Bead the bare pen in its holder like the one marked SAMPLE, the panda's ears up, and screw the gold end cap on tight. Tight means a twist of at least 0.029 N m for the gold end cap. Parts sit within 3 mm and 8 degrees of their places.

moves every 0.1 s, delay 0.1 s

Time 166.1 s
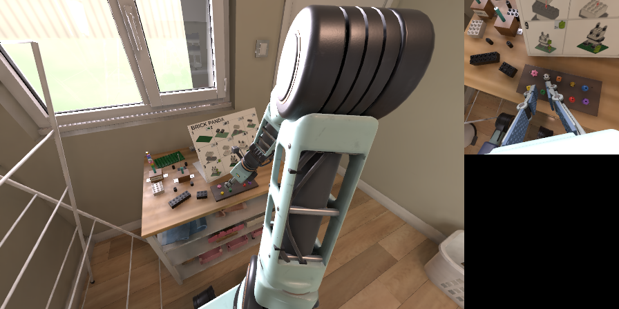C538 R498638368464589529562500579023e520511289

R499513499
R500510499
R500506500
hold
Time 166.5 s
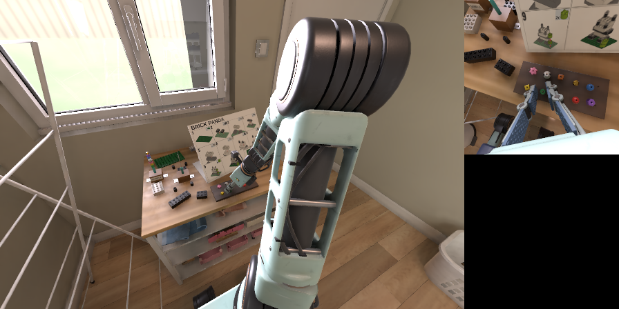C538 R497644368464589528562500579023e522513294

hold
R500500500500500499486
hold
hold
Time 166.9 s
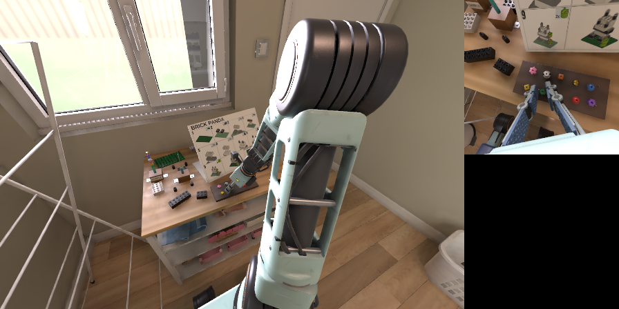C538 R497644368464589528562500579017e522513294

hold
hold
hold
R500491500
R498482501
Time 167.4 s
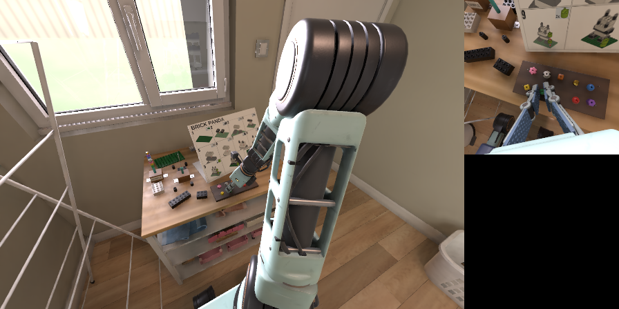C538 R497643368465589528562500579012e521512293

R491473503500501500500
R482469507500502500500
R470468512500503500500
R460469516500504500500
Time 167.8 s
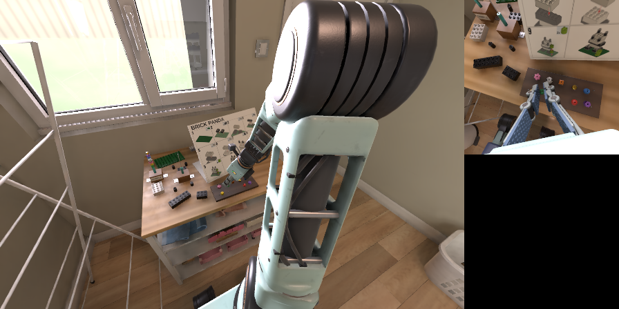C538 R494633370465589529563500577012e518510286

R457471517500505500500
R457471517500506501500
R456471518500506501500
R456472517500506501500
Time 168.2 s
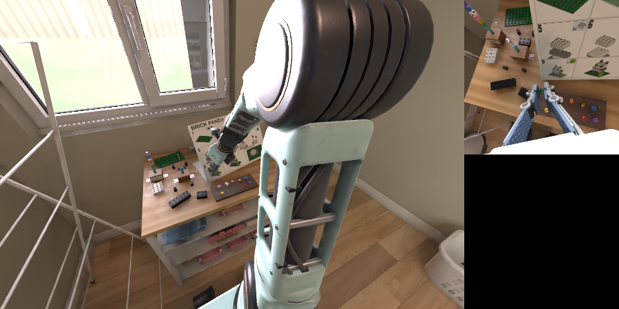C538 R476620378468589531568499573012e514510284

R456472517500505501500
R455473517500505501500
R455478518500506501500
R454482519500506501500
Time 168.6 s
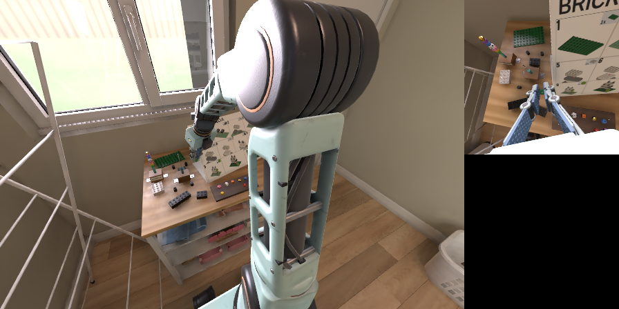C538 R455607387471590533575500567012e508511290

R460488516501505500500
R469495512501504500500
R480498508
R488500505500501501500
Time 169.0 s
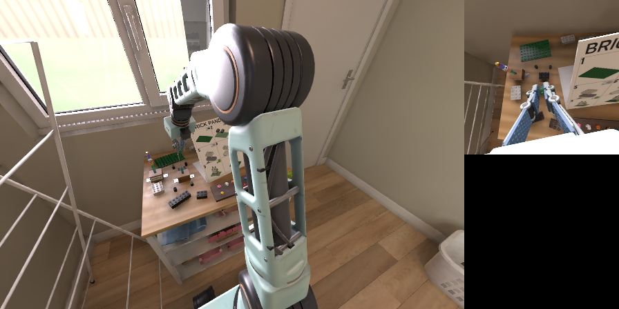C538 R441602393473590536579499562012e503514296

R494500503500501501500
R497500502
R499500500
hold
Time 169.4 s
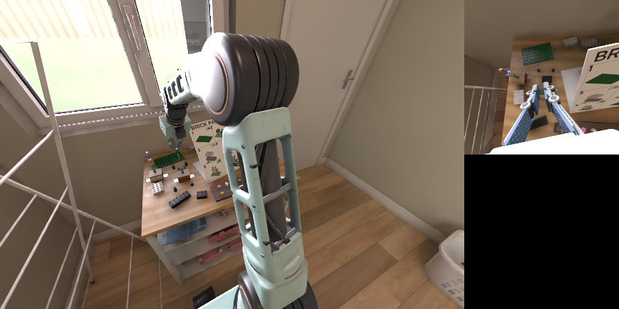C538 R437602395473589536580500560012e501515298

hold
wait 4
R500504500
R501508499
R501509499
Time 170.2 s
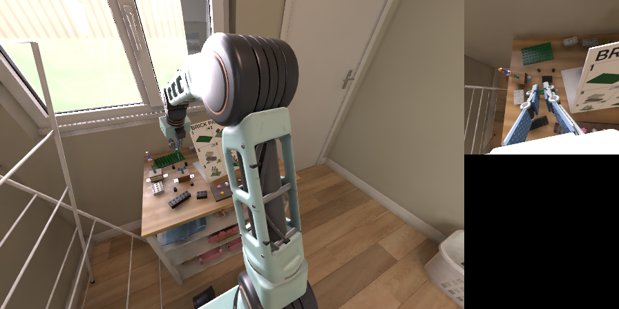C538 R437604395473589536580500560012e501515298

R500506500
R500506500
R500505500
R500503500
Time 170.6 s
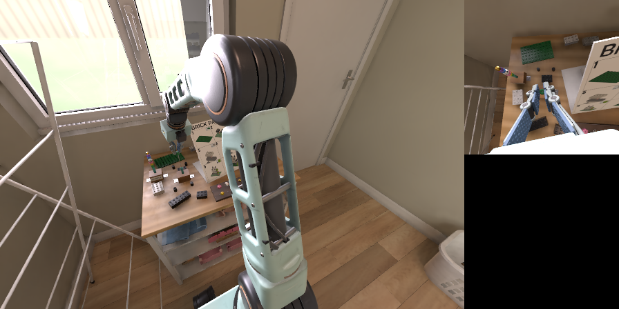C538 R437607394473589536580500560012e501515299

hold
hold
R500507500
R500515500
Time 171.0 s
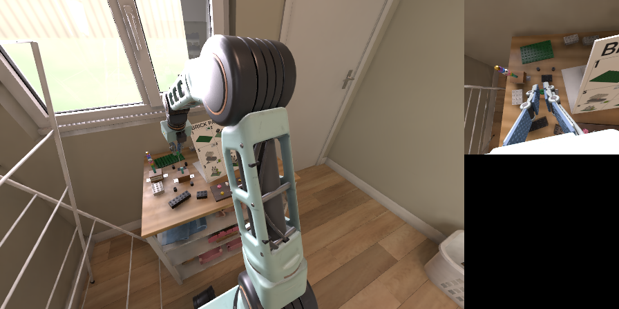C538 R437607394473589536580500560012e501516299

R500523500
R500528500
R500530500
R500528500
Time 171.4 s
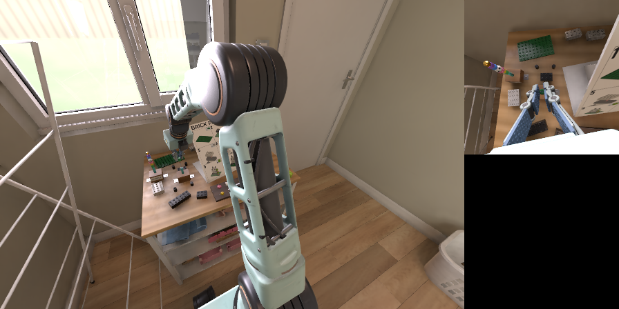C538 R437618394473589536580500561012e499517302

R500521500
R500516499
R500509500
R500505500500500500513
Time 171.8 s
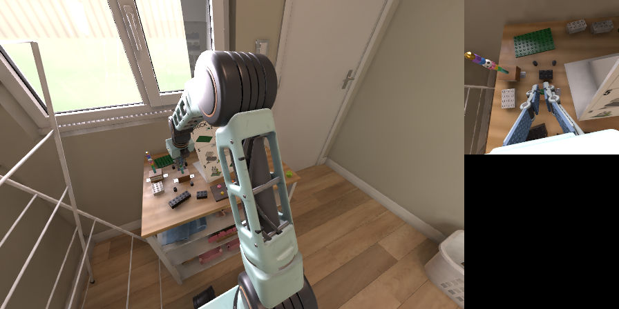C538 R437626394473589536580500561012e498519306

R501502500
hold
hold
hold
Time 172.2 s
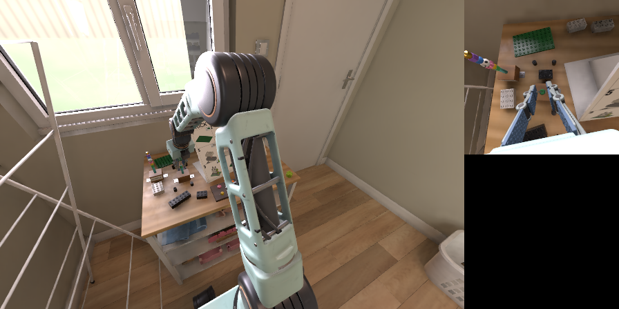C538 R437627394473589536580500561025e497519306

hold
hold
hold
hold
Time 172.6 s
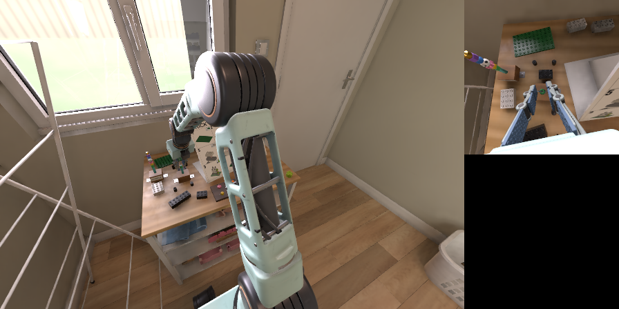C538 R437627394473589536580500561025e497519306

R504496495
R509491489
R515485482
R520485478500499500496
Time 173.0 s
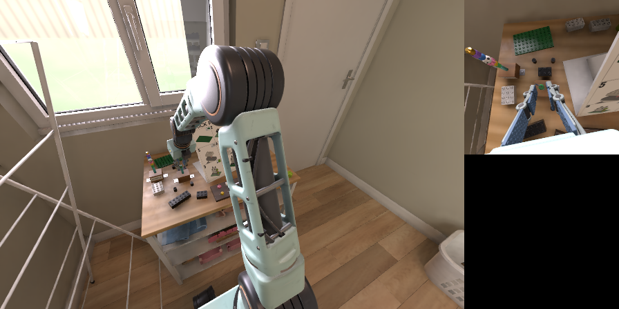C538 R440624391473589536580500561025e499518304

R530493477500496500500
R538503478500492500500
R544510480500490500500
R546512480500489500500
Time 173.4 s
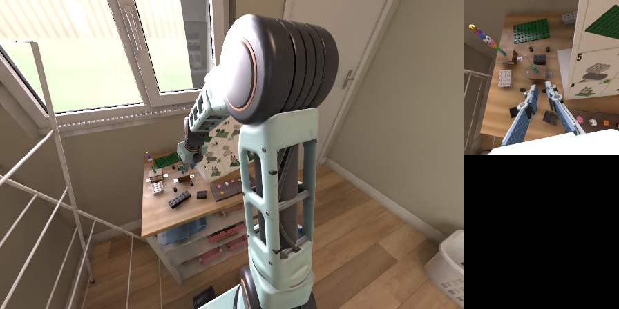C538 R453623381470589534575500567021e507512293

R546514480500489500500
R546515480500489499500
R544517481500489499500
R542518482499489500500
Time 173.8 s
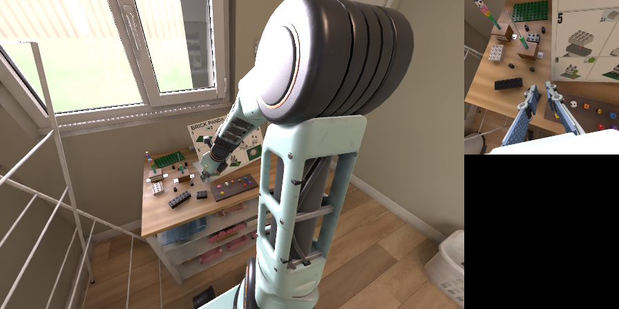C538 R475630370464589529562499579021e517510286

R534516485499491500500
R526514489500493499500
R515509493500496499500
R509506496500497499500
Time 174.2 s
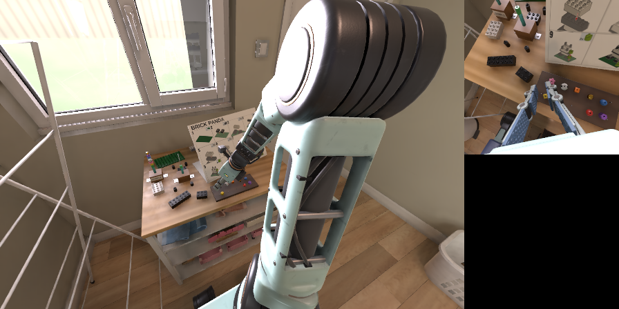C538 R486636365461589525554500584021e520510287

R505503498
R503502499
R501501499
hold
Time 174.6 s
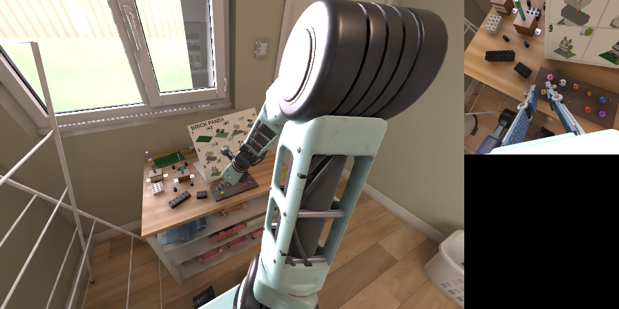C538 R488637364461589524552500585021e521511287

hold
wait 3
R500506500
R500512500500501500500
R500515500
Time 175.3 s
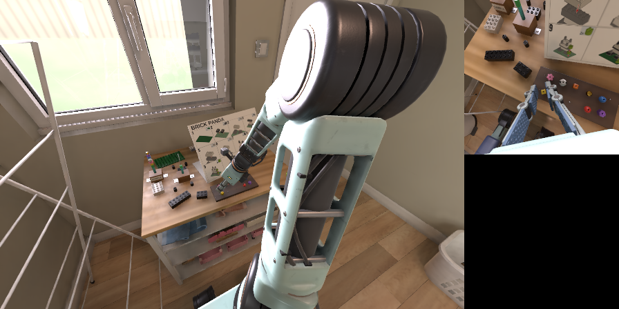C538 R488638364461589524552500585021e522511290

R501513500500501500500
R501509500
R500506500
hold
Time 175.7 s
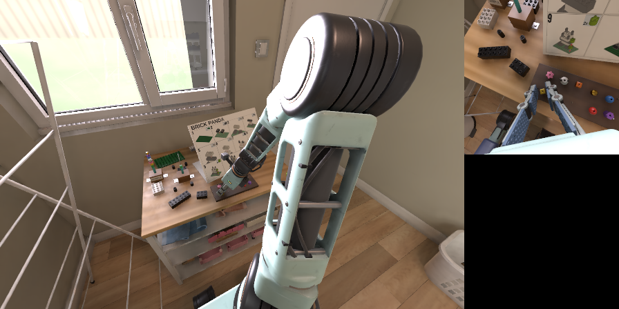C538 R488643364462589524553500585021e524512293

hold
hold
R500500500500500500488
hold
